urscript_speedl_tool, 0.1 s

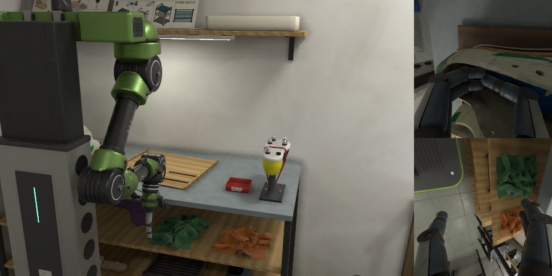R -185 729 1338, 10 93 36, 26 -37 89, 126, tips 0 -75 146, 12 74 147, -12 74 147. L -767 646 1885, -4 88 -47, 8 47 88, 0, tips 0 6 129, 12 -5 131, -12 -5 130. Base. Camera 1498, 0 29 96, 100 -1 0

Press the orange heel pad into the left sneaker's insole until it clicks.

speedl(in_tool([0.000, 0.000, 0.000, 0.00, 0.00, 0.00]), a=5) # right
rq_move(0) # right
set_thumb([0.000, 0.000, 0.000]) # right
set_index([0.000, 0.000, 0.000]) # right
set_middle([0.000, 0.000, 0.000]) # right
speedl(in_tool([-0.002, 0.000, 0.044, 0.00, 0.00, 0.00]), a=5) # left
rq_move(255) # left
set_thumb([0.000, -0.062, -0.053]) # left
set_index([0.000, 0.050, -0.032]) # left
set_middle([0.000, 0.051, -0.031]) # left
set_base([0.000, 0.000, 0.00])
